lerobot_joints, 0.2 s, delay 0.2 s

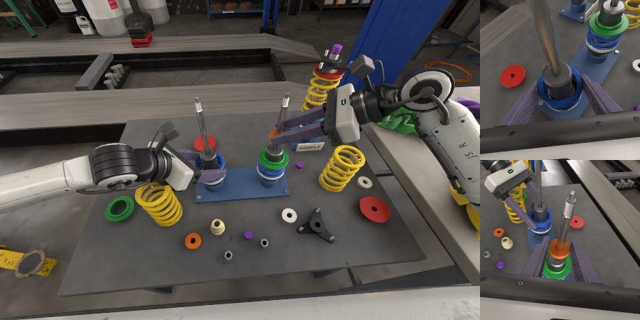R joints 33 46 -21 115 -95 73 -27, 480 -121 951, 30 73 -61, 93 -38 0, 41. L joints 60 51 -80 123 -138 49 36, 476 61 841, 50 -50 -71, -71 -71 0, 82. Torso joints 320. Base. Head -3 52. Camera 145 -5 1282, 61 -4 -79, -6 -100 0
{"right_j1.pos": 32.5, "right_j2.pos": 46.0, "right_j3.pos": -21.4, "right_j4.pos": 115.1, "right_j5.pos": -94.6, "right_j6.pos": 73.4, "right_j7.pos": -26.6, "right_grip.pos": 32, "left_j1.pos": 59.6, "left_j2.pos": 50.7, "left_j3.pos": -80.4, "left_j4.pos": 123.5, "left_j5.pos": -138.3, "left_j6.pos": 49.4, "left_j7.pos": 35.9, "left_grip.pos": 64, "t1.pos": 319.7, "forward.pos": 0.0, "left.pos": 0.0, "turn_left.pos": 0.0, "pan.pos": -3.5, "tilt.pos": 52.1}

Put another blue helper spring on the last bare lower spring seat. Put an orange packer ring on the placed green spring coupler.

{"right_j1.pos": 27.2, "right_j2.pos": 45.4, "right_j3.pos": -22.1, "right_j4.pos": 113.9, "right_j5.pos": -97.0, "right_j6.pos": 69.7, "right_j7.pos": -30.9, "right_grip.pos": 25, "left_j1.pos": 59.5, "left_j2.pos": 50.7, "left_j3.pos": -80.4, "left_j4.pos": 123.5, "left_j5.pos": -138.4, "left_j6.pos": 49.3, "left_j7.pos": 36.0, "left_grip.pos": 57, "t1.pos": 320.2, "forward.pos": 0.0, "left.pos": 0.0, "turn_left.pos": 0.0, "pan.pos": -3.5, "tilt.pos": 52.1}
